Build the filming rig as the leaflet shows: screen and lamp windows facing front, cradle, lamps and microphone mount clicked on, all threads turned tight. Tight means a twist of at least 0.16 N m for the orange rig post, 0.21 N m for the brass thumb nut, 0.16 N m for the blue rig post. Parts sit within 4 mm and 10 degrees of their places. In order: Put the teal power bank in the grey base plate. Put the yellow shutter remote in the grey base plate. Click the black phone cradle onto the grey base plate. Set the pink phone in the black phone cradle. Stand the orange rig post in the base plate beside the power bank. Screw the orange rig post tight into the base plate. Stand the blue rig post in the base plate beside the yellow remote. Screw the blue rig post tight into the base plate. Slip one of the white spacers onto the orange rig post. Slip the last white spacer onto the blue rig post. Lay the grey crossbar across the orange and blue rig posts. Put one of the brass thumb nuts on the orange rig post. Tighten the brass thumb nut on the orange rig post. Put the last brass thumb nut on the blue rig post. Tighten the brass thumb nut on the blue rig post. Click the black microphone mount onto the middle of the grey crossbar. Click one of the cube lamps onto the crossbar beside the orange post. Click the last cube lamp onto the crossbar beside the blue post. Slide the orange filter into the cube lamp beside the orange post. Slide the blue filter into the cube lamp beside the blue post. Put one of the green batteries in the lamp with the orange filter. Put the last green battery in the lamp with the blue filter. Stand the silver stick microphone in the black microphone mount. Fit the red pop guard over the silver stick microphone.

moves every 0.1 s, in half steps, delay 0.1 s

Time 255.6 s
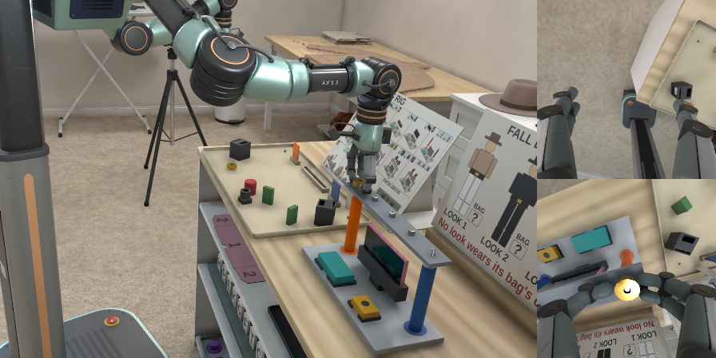C524 R559617512500600500469500595031t500475629i512523630m488524631e486553479 L468605685500600500562500421126t500575645i512426647m488426647e407574641

R499498502500388500500
R499498502500386500500t500503501i500498501m500497500
R496496501500402500500t500505501i500496501m500495500
R496496499499420498500t500505500i500495500m500495500
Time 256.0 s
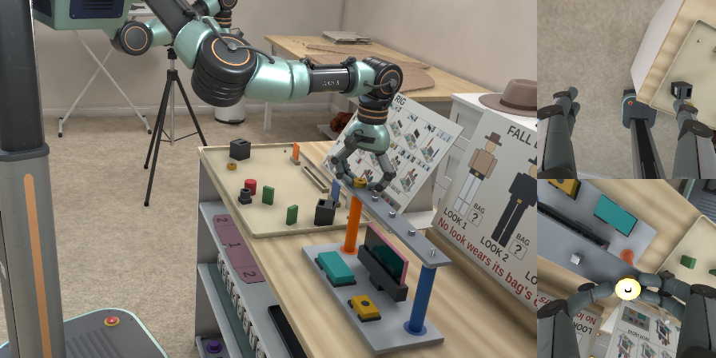C524 R559617513500600501406499534027t500478630i512522631m488522631e486553480 L468605685500600500562500421126t500575645i512426647m488426647e407574641

R496496499499454498500t500504500i500498500m500495500
R498498499500482500500i500500499m500495500
Rt500501498i500496498m500497498
Rt500506495i500492496m500494496
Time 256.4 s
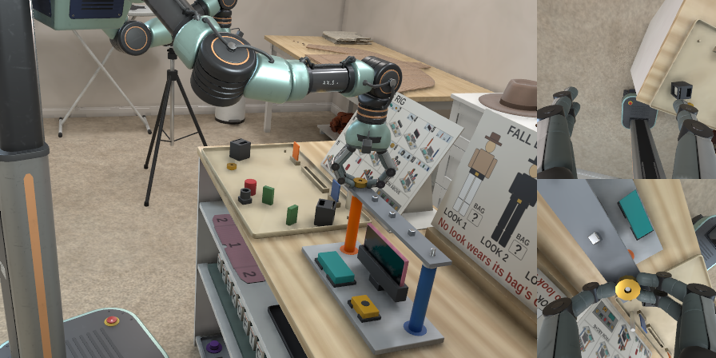C524 R559617513500600501401500514022t500480630i512521631m488518631e486553480 L468605685500600500562500421126t500575645i512426647m488426647e407574641

R498498501499502498500t500508494i500490495m500492495
R498496499499522498500t500513492i500487494m500488494
R498494499500546500500t500516491i500485493m500486493
R498494499500574500500t500518489i500484492m500484492
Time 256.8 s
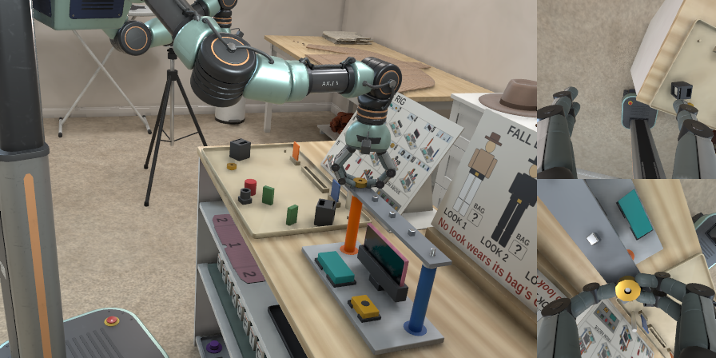C524 R559617513500600500403500525018t500482628i512518629m488517629e486553480 L468605685500600500562500421126t500575645i512426647m488426647e407574641

R498494499500598500500
R496494499499608498500
R496494499499612498500t500515491i500486494m500487493
R496494499500612500500t500511493i500489495m500489495
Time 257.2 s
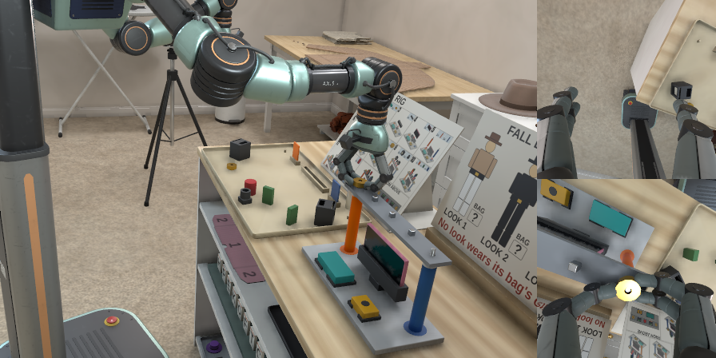C524 R559617512501600500444501583017t500482628i512517629m488516629e485553479 L468605685500600500562500421126t500575645i512426647m488426647e407574641

R496496499500610500500
R496496499499614498500
R494496500499614498500t500513492m500489494
R494496500502614499500t500514492i500488494m500488494
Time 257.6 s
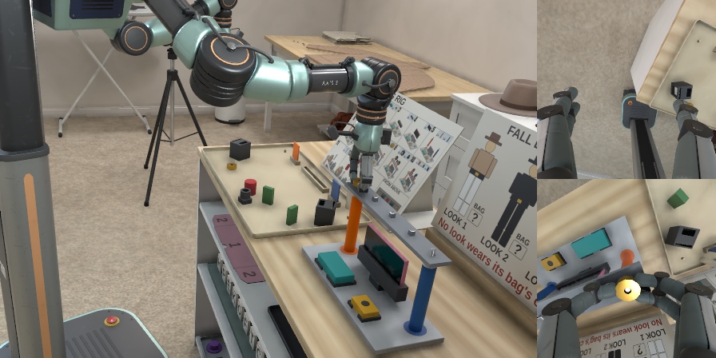C524 R558617512501600499523501597018t500482628i512518630m488517630e485553479 L468605685500600500562500421126t500575645i512426647m488426647e407574641

R494496500502612499500t500514491i500487494m500488493
R494496502500612500500t500512493i500489495m500489494
R494496502500614500500
R494496502499612498500
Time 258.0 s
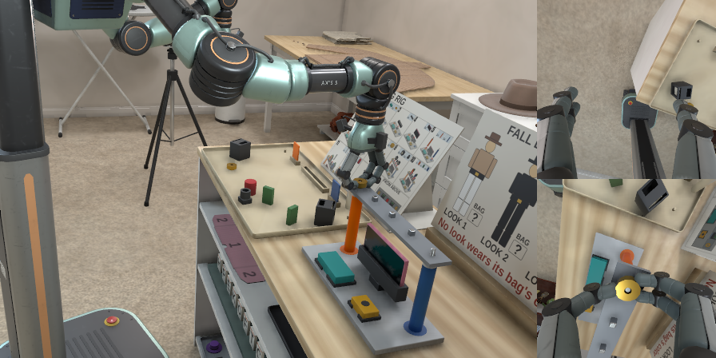C524 R558617512500600499592500539018t500482628i512518630m488517630e485553479 L468605685500600500562500421126t500575645i512426647m488426647e407574641

R496496501499612498500t500513492i500488494m500488494
R497496503500614500500t500512493i500489495m500489494
R497496503500612500500
R496496501500594500500
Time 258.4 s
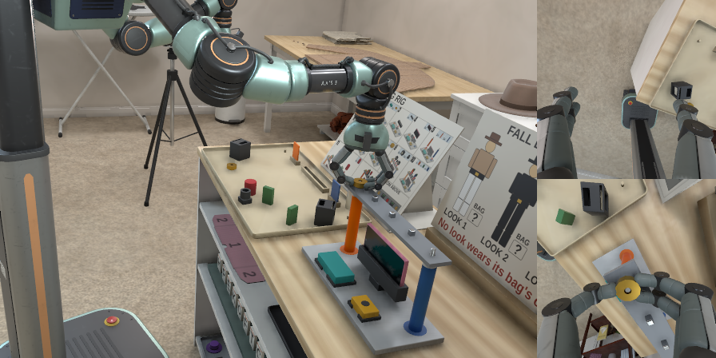C524 R558617513500600499591500459018t500482628i512517630m488517630e485553480 L468605685500600500562500421126t500575645i512426647m488426647e407574641

R496496501499576498500
R496496501499564498500t500514492i500488494m500488493
R496496501500560500500t500515490i500486493m500486492
R496496501500552500500t500517489i500484492m500484491
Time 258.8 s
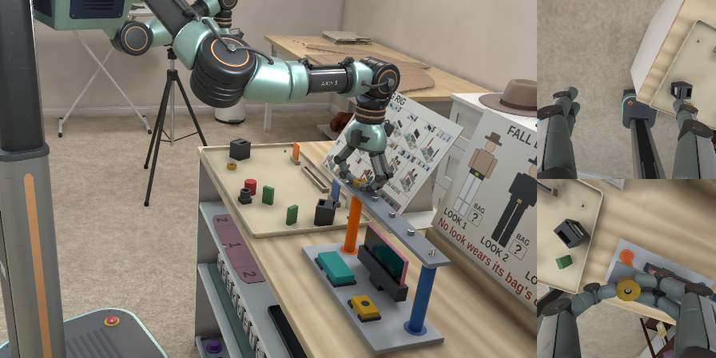C524 R558617513500600499564499423018t500482628i512517630m488517630e485554480 L468605685500600500562500421126t500575645i512426647m488426647e407574641

R498496501500542500500
R496494501500524500500
Ri500485492
R496496501499504498500
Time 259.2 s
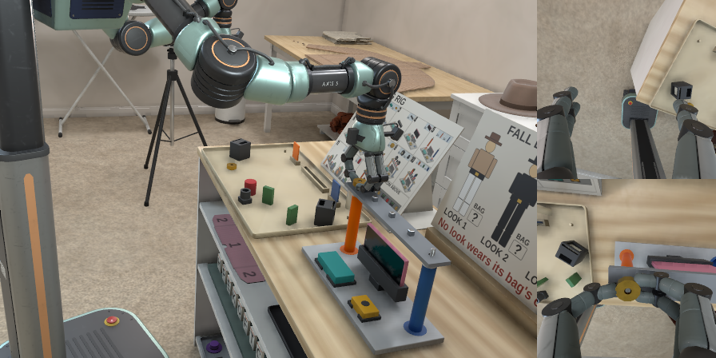C524 R558617513499600499543499410018t500482628i512517630m488517630e486554480 L468605685500600500562500421126t500575645i512426647m488426647e407574641

hold
hold
R496494501500510500500
R496494501500518500500
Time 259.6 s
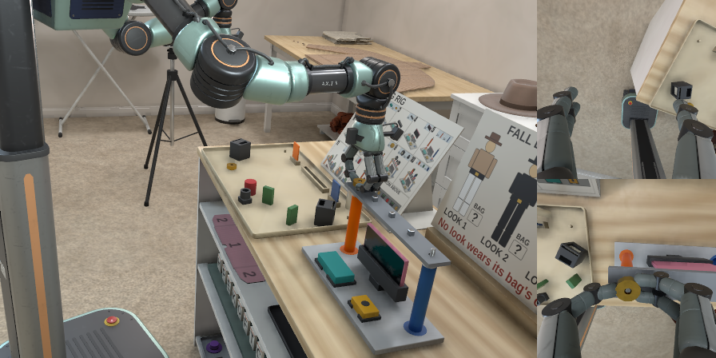C524 R558617513500600499541499409018t500482628i512517630m488517630e485554480 L468605685500600500562500421126t500575645i512426647m488426647e407574641

R496496501502520499500
R496494501500516500500
R496494501500510500500
hold
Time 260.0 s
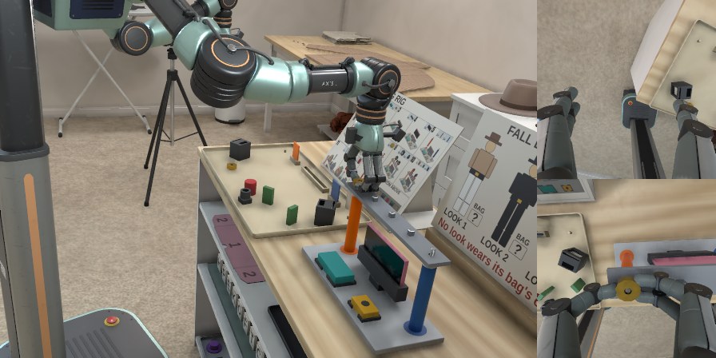C524 R558617513500600499532499405018t500482628i512517630m488517630e486554480 L468605685500600500562500421126t500575645i512426647m488426647e407574641

hold
Rt500513492i500488494m500487493
Rt500505497i500496498m500495498
Rt500499500i500501500m500501500
Rt500498500i500502500m500502500
Rt500497500i500503500m500502500
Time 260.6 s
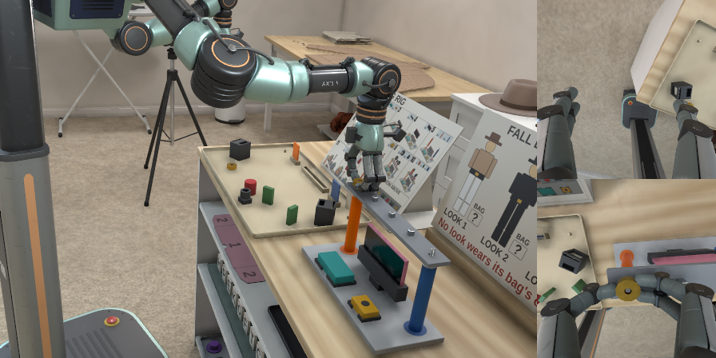C524 R558617513500600499531499405022t500480628i512519630m488519630e486553480 L468605685500600500562500421126t500575645i512426647m488426647e407574641

Rt500496500i500504500m500503500
Rt500495501i500505500m500505500
Ri500505500m500505500
Ri500503500m500503500
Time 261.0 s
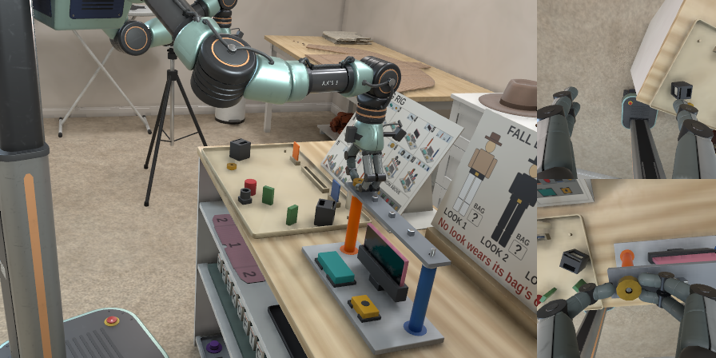C524 R558617513500600499531500405031t500475629i512524630m488524631e486553480 L468605685500600500562500421126t500575645i512426647m488426647e407574641

R498498499i500501500m500501500
hold
hold
hold
hold
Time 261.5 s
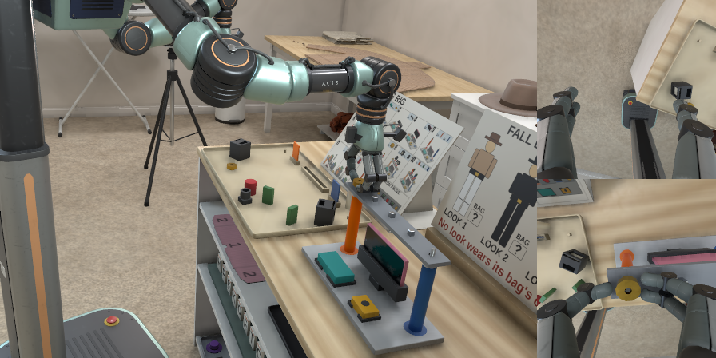C524 R558617513500600499530499405033t500474629i512525630m488525631e486554480 L468605685500600500562500421126t500575645i512426647m488426647e407574641

hold
R496476499
R493454504500498500500
R483446528500482500500
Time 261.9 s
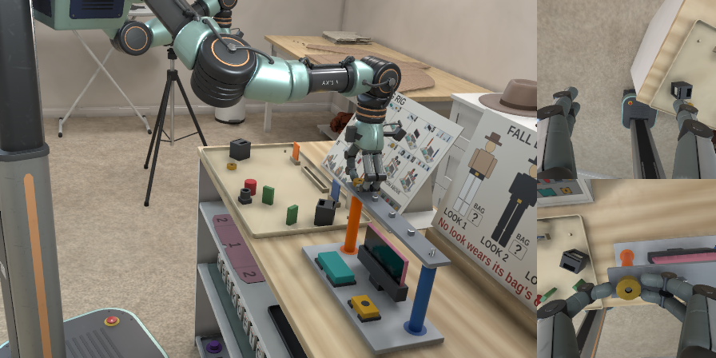C524 R558614513500600499531499405033t500474629i512525630m488525631e486551479 L468605685500600500562500421126t500575645i512426647m488426647e407574641

R469458554502464499500
R459494578502448499500
R452534590500440500500
R448552599500434500500
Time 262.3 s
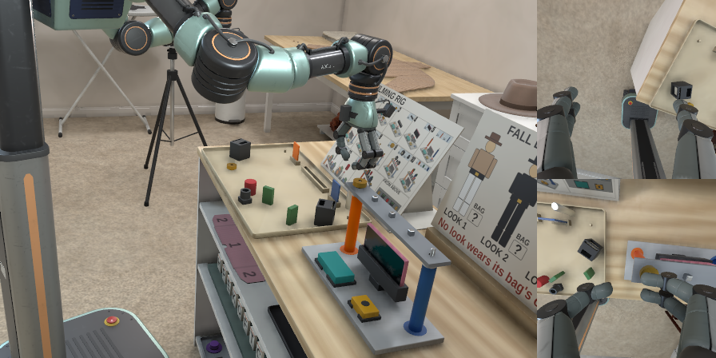C524 R552610526500600500557500418033t500474629i512525630m488525631e484558483 L468605685500600500562500421126t500575645i512426647m488426647e407574641

R447556602500434500500
R447556602500434500500
R446556600500434500500
R450552597500436500500
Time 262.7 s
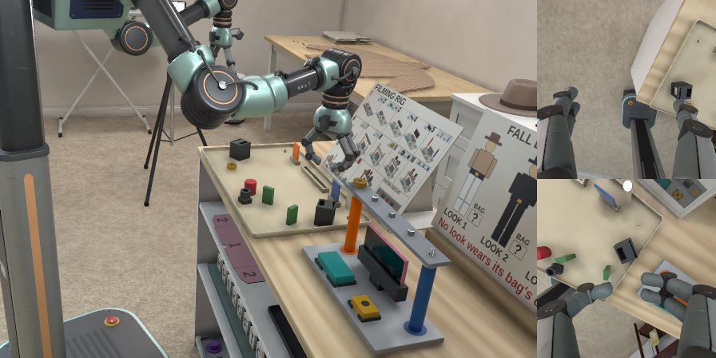C524 R541623547500600500589500454033t500474629i512525630m488525631e476576502 L468605685500600500562500421126t500575645i512426647m488426647e407574641

R448554597500434500500
R446556600500432500500
R446556600500432500500
R450552597500436500500
